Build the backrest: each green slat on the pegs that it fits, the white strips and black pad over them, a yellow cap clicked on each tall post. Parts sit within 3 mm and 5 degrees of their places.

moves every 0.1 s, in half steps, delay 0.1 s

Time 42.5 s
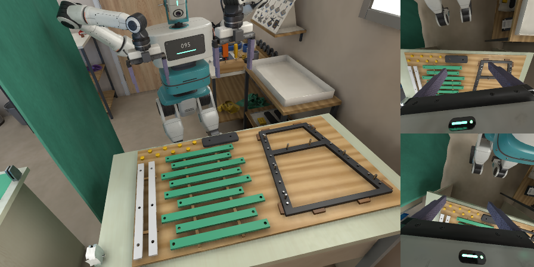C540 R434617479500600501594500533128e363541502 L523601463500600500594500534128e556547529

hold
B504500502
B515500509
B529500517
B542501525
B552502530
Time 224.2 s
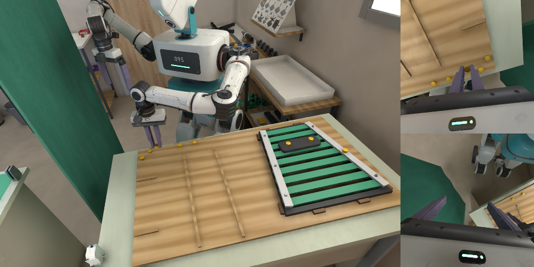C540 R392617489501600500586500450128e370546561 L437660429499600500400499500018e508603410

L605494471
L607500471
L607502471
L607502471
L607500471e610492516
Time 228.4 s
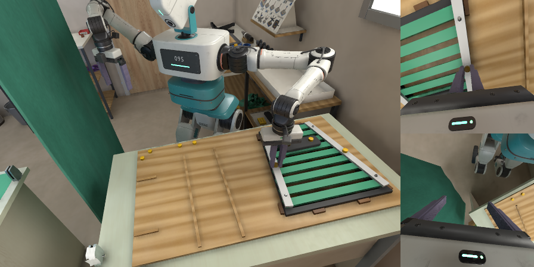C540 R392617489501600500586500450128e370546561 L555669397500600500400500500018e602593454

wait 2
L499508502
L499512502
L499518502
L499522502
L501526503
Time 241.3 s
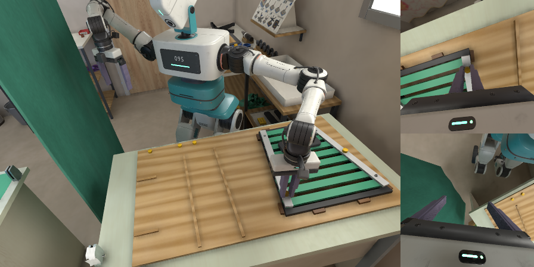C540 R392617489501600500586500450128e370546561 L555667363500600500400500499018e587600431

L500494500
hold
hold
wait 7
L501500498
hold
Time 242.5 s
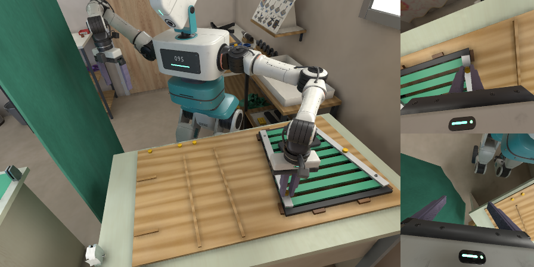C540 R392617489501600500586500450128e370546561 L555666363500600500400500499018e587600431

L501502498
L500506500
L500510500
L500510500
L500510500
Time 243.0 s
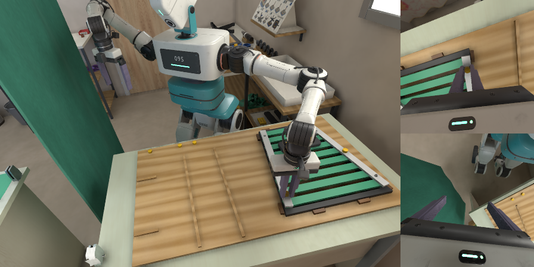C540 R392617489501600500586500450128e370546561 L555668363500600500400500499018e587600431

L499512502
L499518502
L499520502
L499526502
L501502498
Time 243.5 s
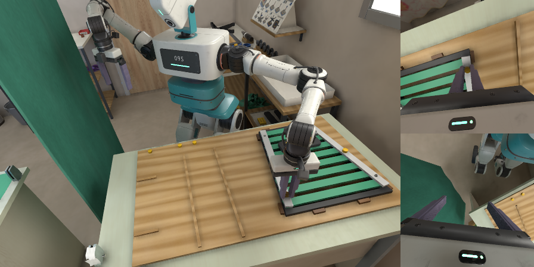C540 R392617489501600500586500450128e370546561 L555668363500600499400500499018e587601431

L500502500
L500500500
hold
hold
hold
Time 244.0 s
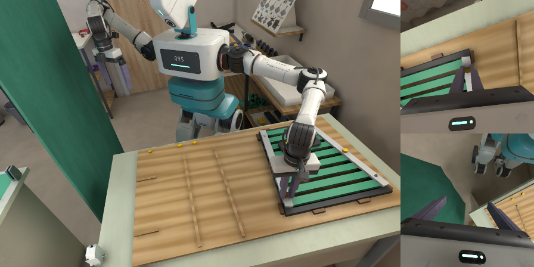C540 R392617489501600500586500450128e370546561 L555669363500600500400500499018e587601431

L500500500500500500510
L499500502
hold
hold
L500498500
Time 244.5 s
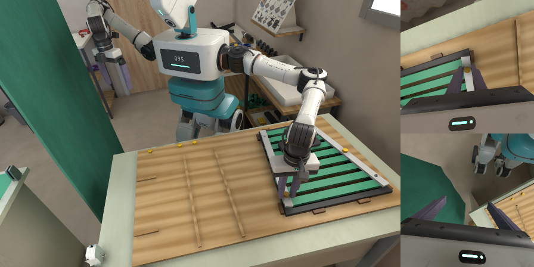C540 R392617489501600500586500450128e370546561 L555669363500600500400500499028e587601431

L500478500
L494456503
L466452520
L434462537
L415478547
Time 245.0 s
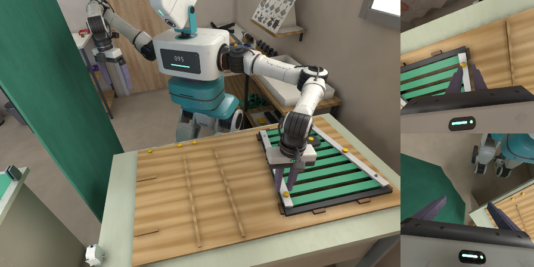C540 R392617489501600501586500450128e370546561 L550660366500600500400500499028e587600431

L408492552
L407500554
L407500554
L407500554
L407500554
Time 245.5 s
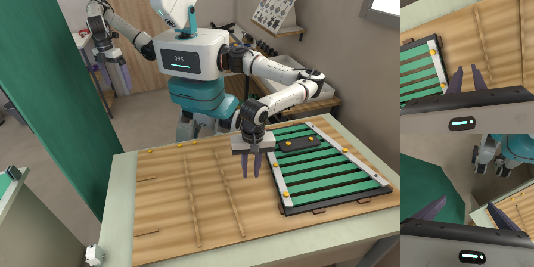C540 R392617489501600501586500450128e370546561 L524658380501600499400501499028e583601427

L405500553e458506468
L405500553e453500465
L407502554e447504464
L407500554e439514465
L405498553e432512465
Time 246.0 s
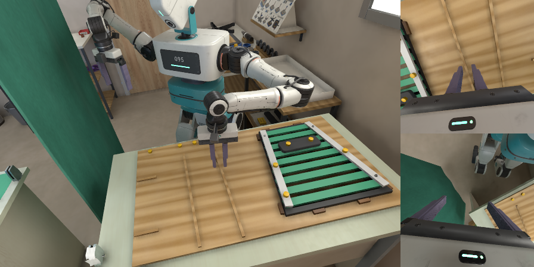C540 R392617489501600501586500450128e370546561 L499659395501600499400501499028e571603418

L405500553
L407502554
L407500554
L407500554
L405500553
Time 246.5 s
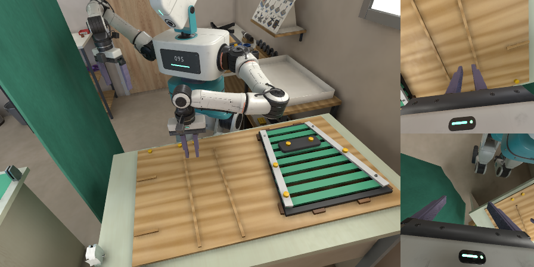C540 R392617489500600501586500450128e370546561 L473658409501600500400501499028e549605409

L405500553
L407500554e406476497
L407500554e409474503
L407498554e405486512
L405500553
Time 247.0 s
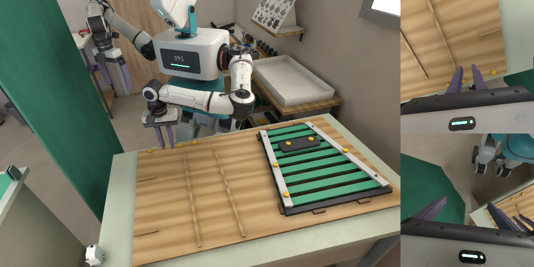C540 R392617489500600501586500450128e370546561 L447658424501600500400501499028e521603408

L408500552
L417506548
L428512540
L452522526
L477532513
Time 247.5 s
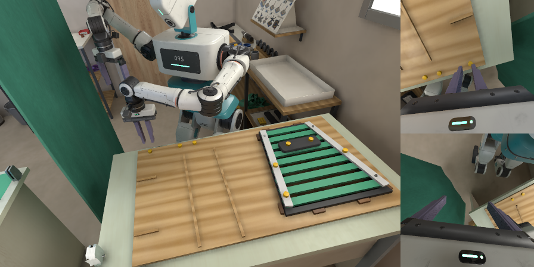C540 R392617489500600501586500450128e370546561 L424660437501600500400501499028e497602415

L493536505
L497532501
L500520500
hold
hold
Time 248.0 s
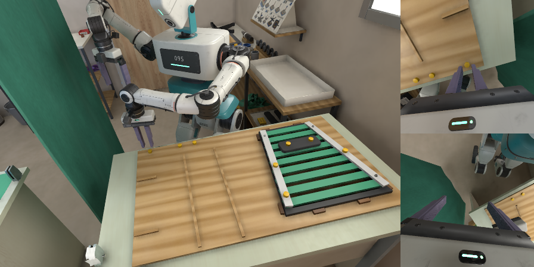C540 R392617489501600500586500450128e370546561 L423668438500600500400500499028e494606417

hold
L501514498
L501528498
L501534498
L501530498
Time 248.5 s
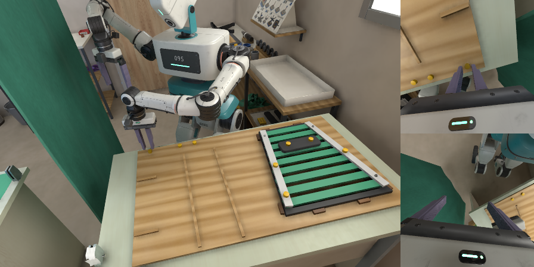C540 R392617489501600500586500450128e370546561 L423671438500600500400500499028e495607417

L501526498
L500522500
hold
L500504500
L500500500500502500472
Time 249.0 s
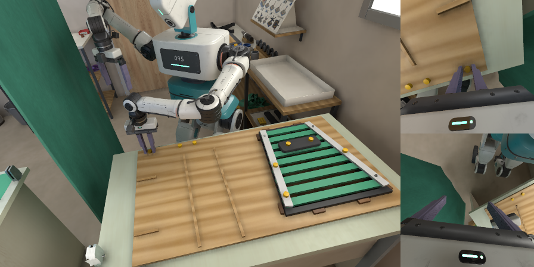C540 R392617489501600500586500450128e370546561 L423677437500600500400500499028e495610417

hold
hold
hold
hold
hold
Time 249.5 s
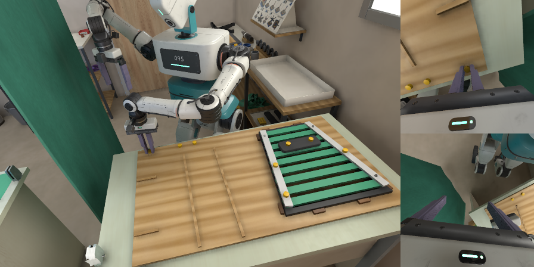C540 R392617489501600500586500450128e370546561 L423677437500600500400500500018e495610417

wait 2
L500476500
L501448498
L511424497
L524414493
L557438483
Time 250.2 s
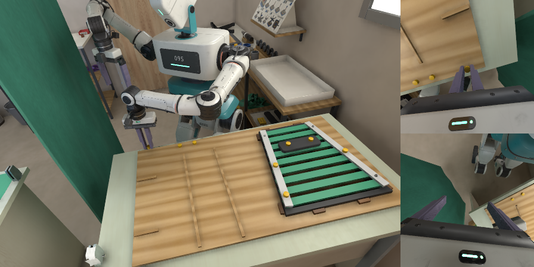C540 R392617489501600500586500450128e370546561 L424667437500600500400500500018e496606416

L589474475
L605494471
L606500469
L605502471
L607504471501500498500
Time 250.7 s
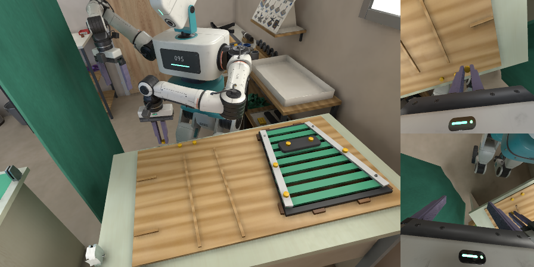C540 R392617489501600500586500450128e370546561 L446658431499600499400499500018e517603408

L608502470
L608502470
L605502471
L605502471
L605500471
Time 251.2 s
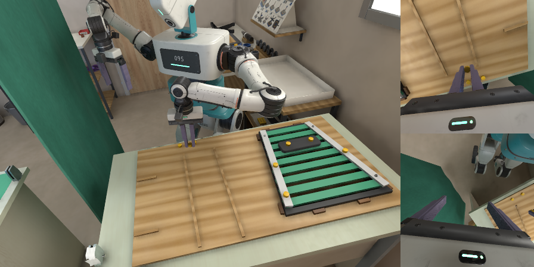C540 R392617489501600500586500450128e370546561 L475659423499600500400499500018e549603409

L605500471
L605500471
L605500471
L605502471
L604500468
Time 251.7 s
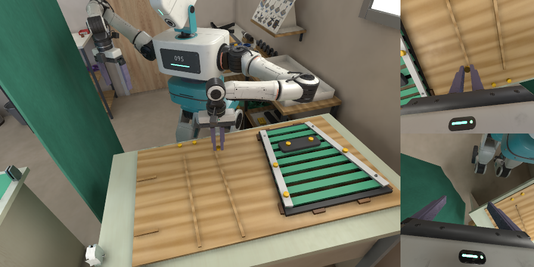C540 R392617489501600500586500450128e370546561 L504659415499600500400499500018e579601423

L604500468
L605500471
L605500471
L604500468
L603500470e534488564
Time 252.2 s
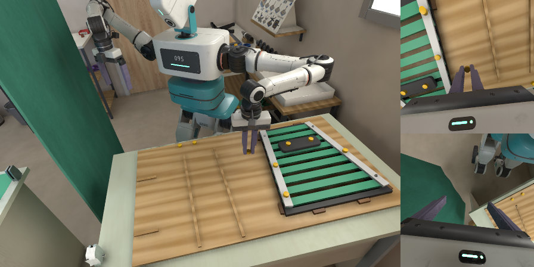C540 R392617489501600500586500450128e370546561 L533659406499600500400499500018e598595445

L605502471e526492557
L605500471e519490549
L605500471e516492543
L605500471
L604500468
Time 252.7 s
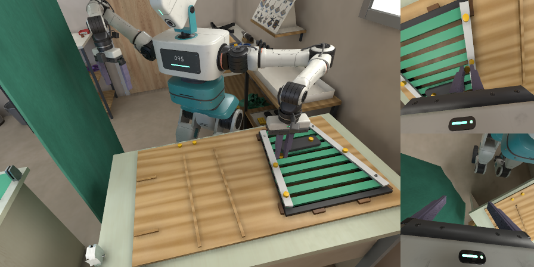C540 R392617489501600500586500450128e370546561 L562659398499600500400499500018e605592460

L605502471
L605500471
L603500470
L604500468e498504492
L604500468e495508484
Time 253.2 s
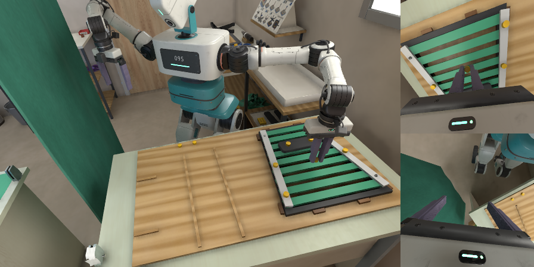C540 R392617489501600500586500450128e370546561 L591659390499600500400499500018e605590464

L603500470e493510476
L605500471
L604500468
L595502468
L586502472
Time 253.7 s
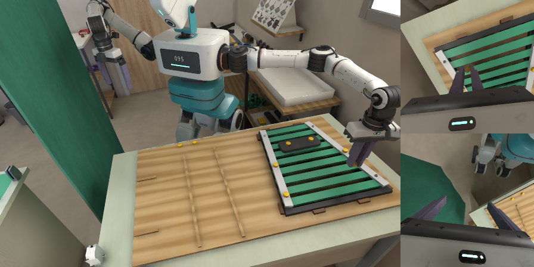C540 R392617489501600500586500450128e370546561 L620659382499600500400499499018e603593455

L569510478
L548522483
L527530488
L511534492
L504526497
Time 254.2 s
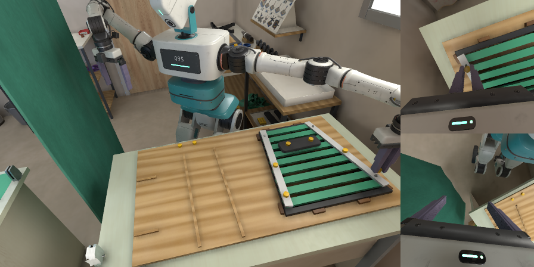C540 R392617489501600500586500450128e370546561 L636663377499600500400499500018e594597440

hold
hold
hold
hold
L500502500
L500506500
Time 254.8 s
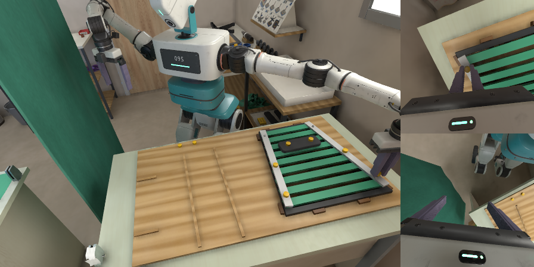C540 R392617489501600500586500450128e370546561 L637666377500600500400500500018e594598439

L500510500
L500512500
L500512500
L500518500
L500522500
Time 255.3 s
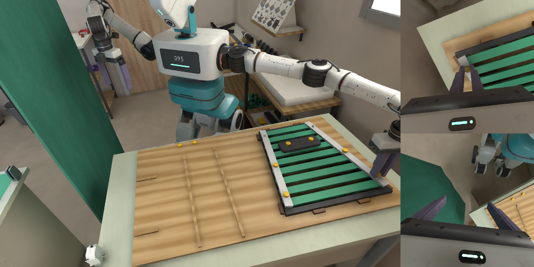C540 R392617489501600500586500450128e370546561 L637667377500600499400500500018e594598439

L501502498
L500500500
hold
hold
hold
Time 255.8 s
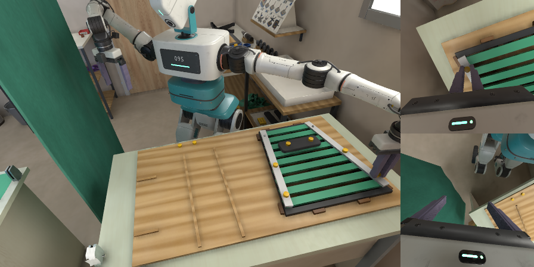C540 R392617489501600501586500450128e370546561 L637668377500600500400500500018e593598438

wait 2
L499502502
L500506500
L500508500
L498508499
L499508497
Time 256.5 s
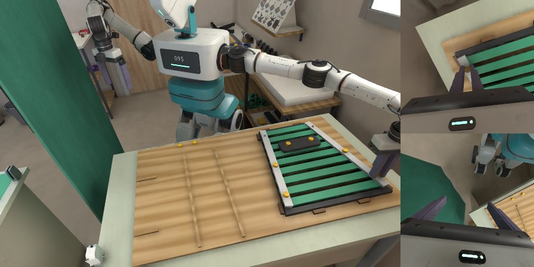C540 R392617489501600500586500450128e370546561 L637669377500600500400500499018e594598439

hold
hold
L499510497
L499514497
L499516497
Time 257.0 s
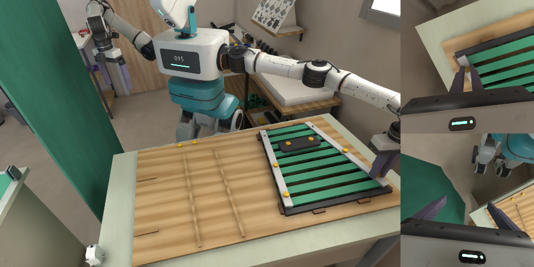C540 R392617489501600500586500450128e370546561 L637669377500600500400500499018e594598439

L499520497
L499522497
L500524496
L499524497
hold
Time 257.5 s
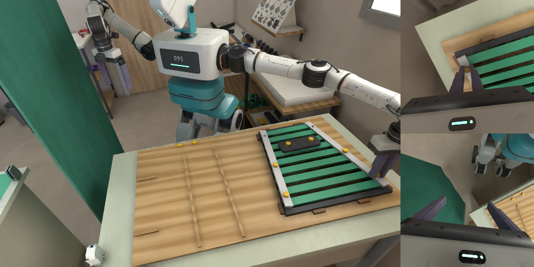C540 R392617490501600500586499450128e370546561 L637670378500600499400500499018e594598439

L498516495
L500508496
L500502496
L500496496
hold
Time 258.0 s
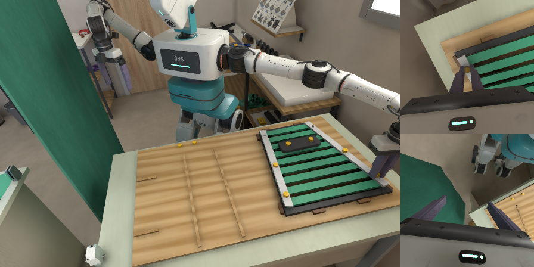C540 R392617489501600500586500450128e370546561 L637670378500600501400500500018e594598439

hold
hold
L500500500500500500500
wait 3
L500500500500500500510
L500500500500500500509
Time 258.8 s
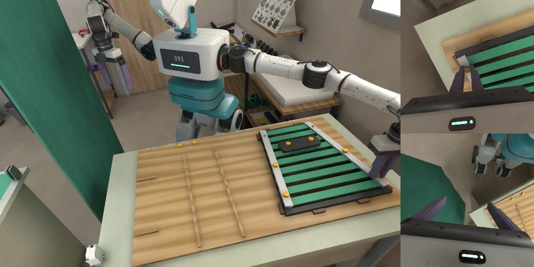C540 R392617489501600500586500450128e370546561 L637670378500600501400500500018e593598438

hold
hold
hold
hold
L498490499
L496468498499500502500
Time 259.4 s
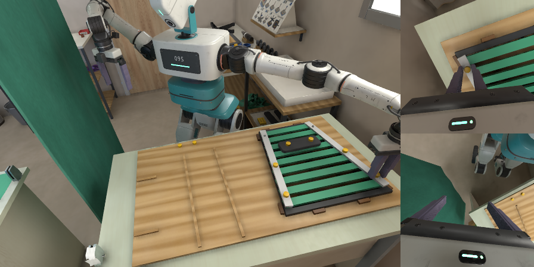C540 R392617489501600500586500450128e370546561 L637670378500600501400500500027e594598439

L489454499
L470458509498500499500
L453468515
L439476524
L418488526
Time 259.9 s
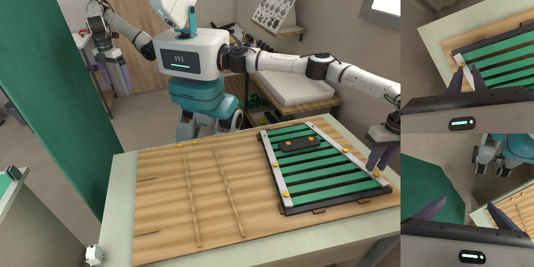C540 R392617489501600501586500450128e370546561 L631660379501600500400501500027e599594448

L402498533
L398500538e519492549
L398500538
L397502535
L399502536
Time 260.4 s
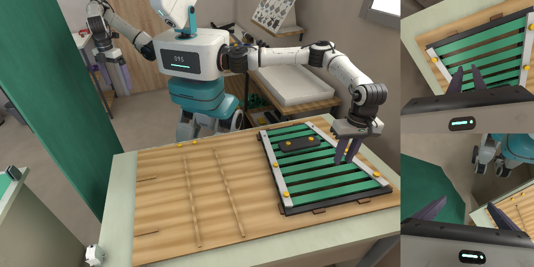C540 R392617489501600501586500450128e370546561 L606658387501600499400501500027e605590463

L399500536
L397500535
L398500533e498502495
L396500532e498510487
L397500530
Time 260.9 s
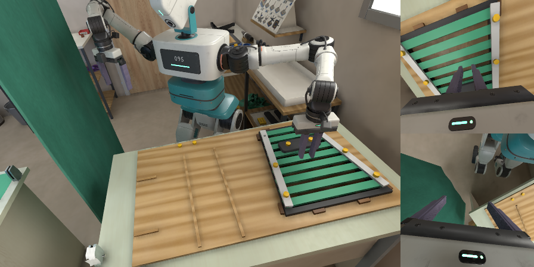C540 R392617489501600501586500450128e370546561 L578658397501600499400501500027e606588467

L397500530
L398500529
L397500526
L396500523
L396500523
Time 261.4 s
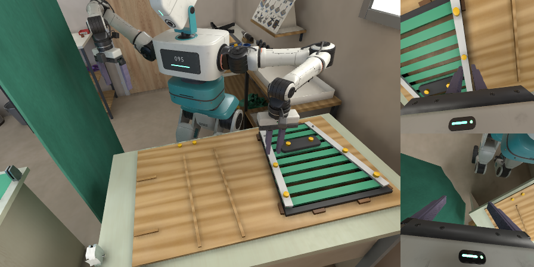C540 R392617489500600501586500450128e370546561 L550658405501600499400501500027e603591457

L396500523
L398500524
L397500526
L398498529e435524419
L399498531
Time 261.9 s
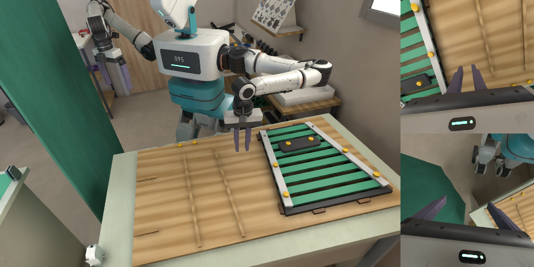C540 R392617489500600500586500450128e370546561 L521658411500600500400500500027e592599436

L400498532
L400500537
L402500538
L403500540e396514448
L402498542e390506456
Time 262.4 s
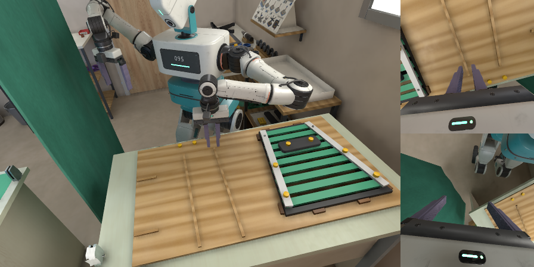C540 R392617489500600501586500450128e370546561 L494657421500600500400500500027e567605416

L403498545e392494464
L404500546e396484473
L404498546e393486483
L414498542e402492492
L434500533e425502500
